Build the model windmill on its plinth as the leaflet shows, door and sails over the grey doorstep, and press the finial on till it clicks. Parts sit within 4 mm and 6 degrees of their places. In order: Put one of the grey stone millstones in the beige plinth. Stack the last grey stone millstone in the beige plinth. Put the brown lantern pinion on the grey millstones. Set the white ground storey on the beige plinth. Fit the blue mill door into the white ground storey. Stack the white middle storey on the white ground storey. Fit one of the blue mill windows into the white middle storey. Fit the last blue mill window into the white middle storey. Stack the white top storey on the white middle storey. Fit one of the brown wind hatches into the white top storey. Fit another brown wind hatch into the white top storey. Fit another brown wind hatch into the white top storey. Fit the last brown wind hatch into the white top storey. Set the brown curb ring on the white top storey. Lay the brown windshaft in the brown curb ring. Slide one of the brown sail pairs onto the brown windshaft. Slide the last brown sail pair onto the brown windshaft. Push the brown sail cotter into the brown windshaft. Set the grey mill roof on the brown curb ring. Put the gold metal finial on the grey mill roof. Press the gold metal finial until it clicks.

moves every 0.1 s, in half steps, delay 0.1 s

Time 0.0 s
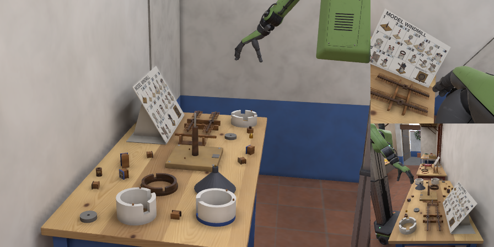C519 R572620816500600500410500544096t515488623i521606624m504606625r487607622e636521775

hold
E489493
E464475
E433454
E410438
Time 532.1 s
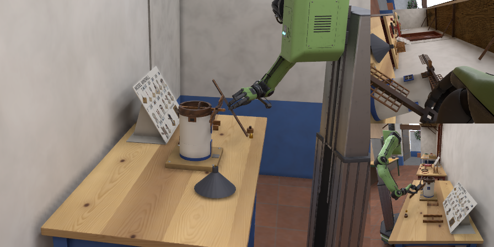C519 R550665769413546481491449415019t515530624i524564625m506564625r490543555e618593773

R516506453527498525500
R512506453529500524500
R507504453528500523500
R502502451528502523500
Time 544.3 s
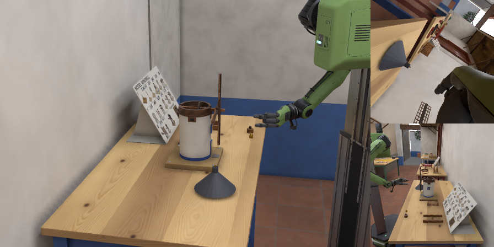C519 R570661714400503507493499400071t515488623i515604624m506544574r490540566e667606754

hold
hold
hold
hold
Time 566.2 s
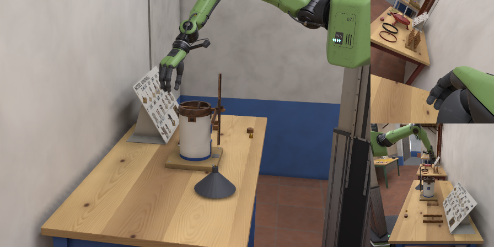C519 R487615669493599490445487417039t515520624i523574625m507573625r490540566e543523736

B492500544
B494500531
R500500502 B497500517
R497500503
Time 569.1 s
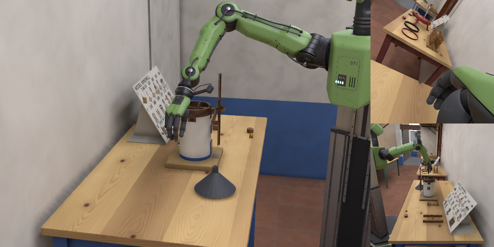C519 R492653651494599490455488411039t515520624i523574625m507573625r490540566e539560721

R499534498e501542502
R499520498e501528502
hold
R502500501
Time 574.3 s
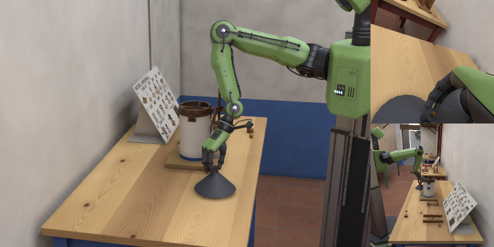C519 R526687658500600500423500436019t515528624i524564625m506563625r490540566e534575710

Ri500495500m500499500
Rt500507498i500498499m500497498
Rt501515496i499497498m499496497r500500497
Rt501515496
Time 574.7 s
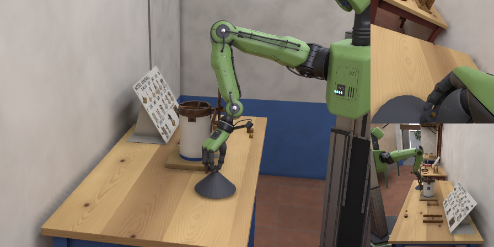C519 R525687658500600500423500436016t515529624i524560625m507560625r490540566e534575710

Rt501512497i499495498m500495498r500500497
Ri499494498r500500497
Ri499493498
Rr500500497
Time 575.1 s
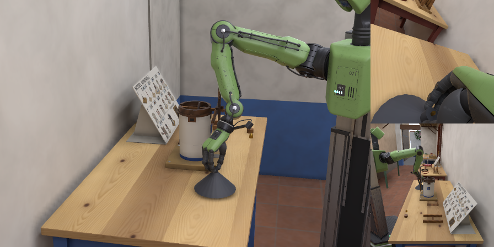C519 R526687658500600500423500436014t516531624i524561625m507560625r490540562e534575710

hold
Rr500501497
R500496500
R500488500e501488498
R502476501r500501498e500474494
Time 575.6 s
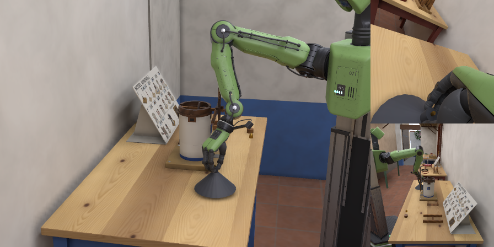C519 R525686658500600500423500436014t515531624i524561625m507560625r490541558e534575710

R502464501e499464496
R500454500e501460504
R500446500t501513496i499493498m499494498r500501499e503456513
R500442500t501515496i498492498m499493498e503456518
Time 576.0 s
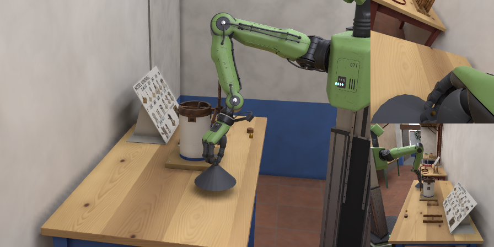C519 R525678658500600500423500436014t515531624i524561625m507560625r490542556e534568710

R502444501t501516495i498492497m499493497e503456511
R500450500i498491497m500493497e501456502
R500454500e499456498
R500452500e500456500
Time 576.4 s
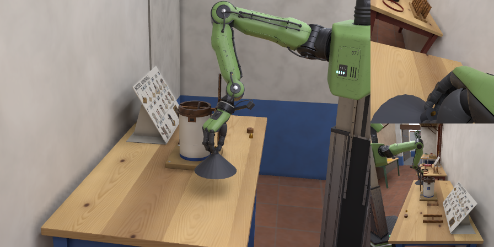C519 R525667658499600499423499436014t515531624i523561625m506559625r490543556e534558712

R500452500e500456500
R500450500e501456502
R500450500e501456502
R500450500e501456502
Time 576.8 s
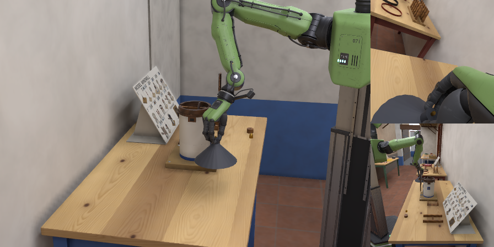C519 R526657658499600499423499436014t515531624i523561625m506560625r490543556e534548712

R500454500e501456498
R500452500e500456500
R500452500e500456500
R502456501e499456496
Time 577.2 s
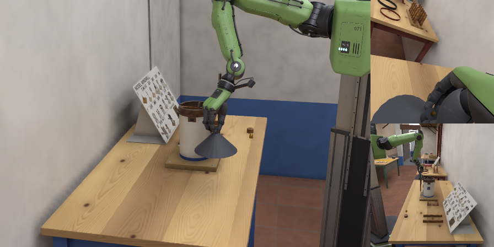C519 R525647658499600499423499436014t515531624i523561625m506560625r490543556e534538712

R502466501e497456482
R500480500e498472485
hold
hold
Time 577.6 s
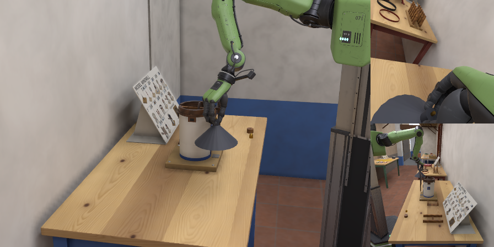C519 R526641658500600500423500436014t515531624i523561625m506560625r490543556e534529710

R500500500
hold
hold
R486492492500496500500
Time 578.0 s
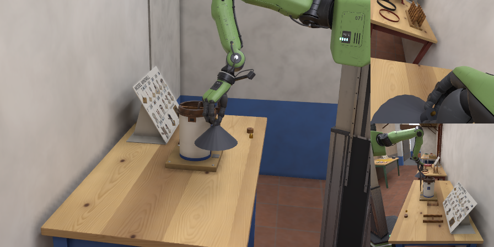C519 R525641658500600500423500436014t515531624i523561625m506560625r490543556e534530710

R466484486498490501500
R445476482498484501500
R433466481495480503500
R429456480495476503500
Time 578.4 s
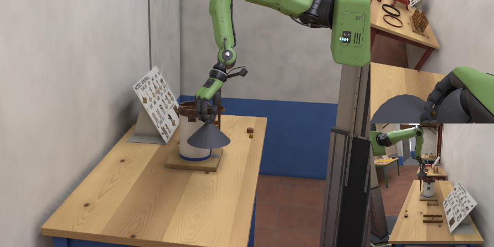C519 R517637655499600498429498429014t515531624i523561625m506560625r490543556e535528712

R430448484495476505500
R433442487494476507500
R436438492494478507500
R442440498494480507500
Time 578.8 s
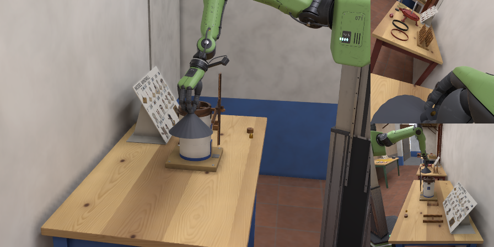C519 R502626651497600494443493418014t515531624i523561625m506560625r490543556e537525717

R452444501495482505500
R466456503495486505500
R479468502497490503500
R491484502
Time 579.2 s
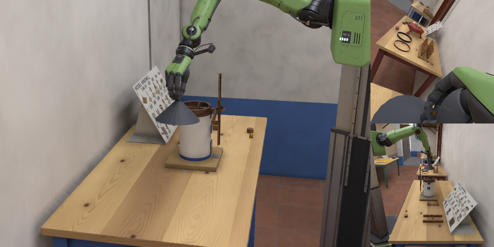C519 R492616651494599489454488412014t515531624i523561625m506560625r490543556e539523721

hold
hold
hold
hold
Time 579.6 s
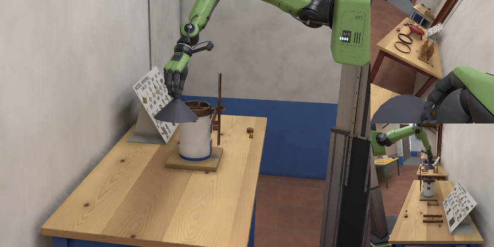C519 R492614651494599489455487412014t515531624i523561625m506560625r490543556e539523721

B500500499
B496500490
B490500474
B484501456
R504496509 B479501443
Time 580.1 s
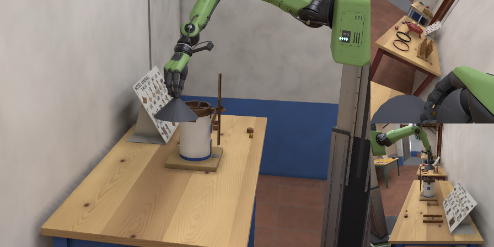C519 R491615657494599490452488413014t515531624i523561625m506560625r490543556e542522727

B477501438
B477501441
B481501448
B486501463
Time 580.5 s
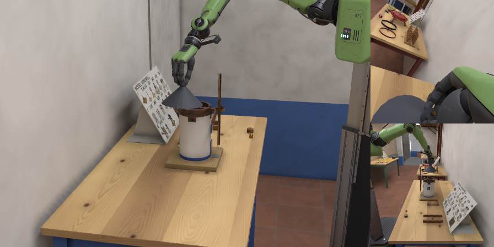C519 R498614695492599490438487423014t515531624i523561625m506560625r490543556e559523753

Rt500515496m500494498 B493500481
R496502494
R496502492
R496500494
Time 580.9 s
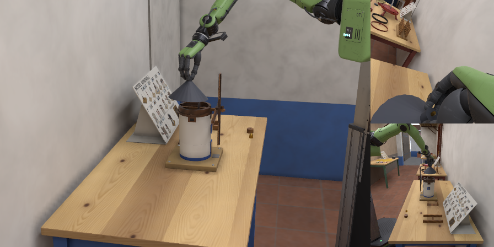C519 R503614708491599491432487428014t515531624i523561625m506560625r490543556e567523762

hold
hold
hold
hold
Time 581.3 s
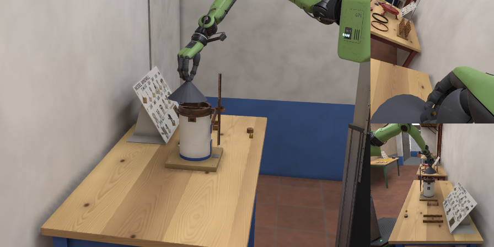C519 R502614707491599491432488427014t515531624i523561625m506560625r490543556e567522762

hold
R498500508502494498500
R498500520502486496500
R502506530506478496500
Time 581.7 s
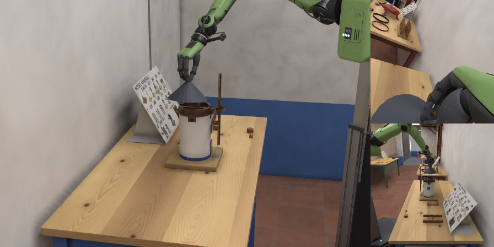C519 R502614708492599491433488426014t515531624i523561625m506560625r490543556e567523762

R506514532510472498500
R510520532510468500500
R514522530510468502500
R518522532508466502500
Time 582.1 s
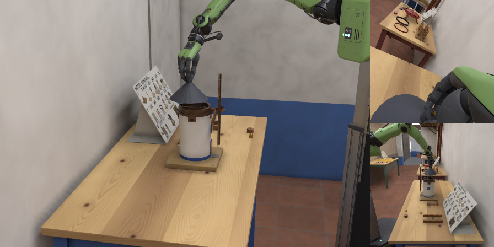C519 R503617715495600496449494414014t515531624i523561625m506560625r490543556e566525763

R522520534506466500500
R522518534504468500500
R518516532502472500500
R514512524502480500500t502515495m500493497
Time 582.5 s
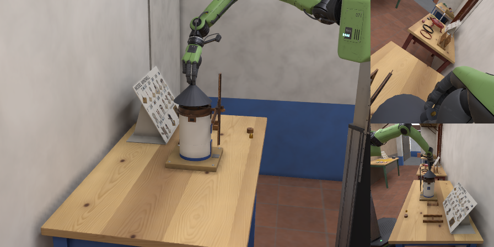C519 R507622722495600498472497404014t515531624i523561625m506560625r490543556e566529765

R510508514504486500500
hold
hold
R500500498
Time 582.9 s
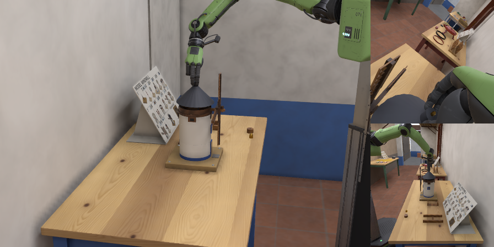C519 R509624726494600499483498401014t515531624i524561625m507560625r490543556e566530765

hold
hold
R500502500e500506500
R500504498e500510500
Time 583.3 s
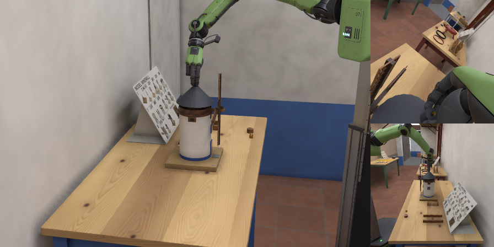C519 R509624726495600500483499401014t515531624i524561625m507560625r490543556e566530765

Re500506500
hold
hold
hold
R502500500500496502500
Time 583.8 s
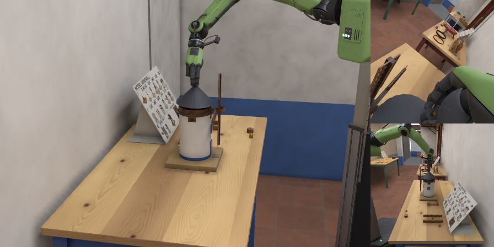C519 R509625726495600499483499401014t515531624i524561625m507560625r490543556e566531765

R502502500500492504500
hold
hold
R500504498500504500500
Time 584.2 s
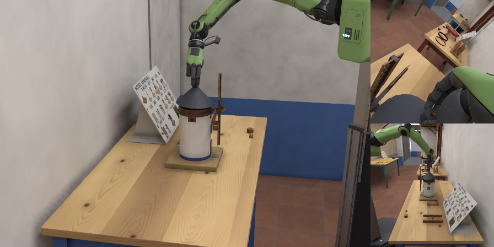C519 R509625726493600499486498401014t515531624i524561625m507560625r490543556e566531765

R500508498500506500500
R500506500500504500500
R502502500
R502500498500498500500
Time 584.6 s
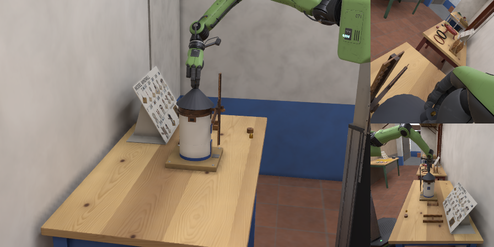C519 R509626726493600500484498401014t515531624i524561625m507560625r490543556e566532765

R504500498
R502500500500504498500
R500504500500512496500
R496506500500520496500
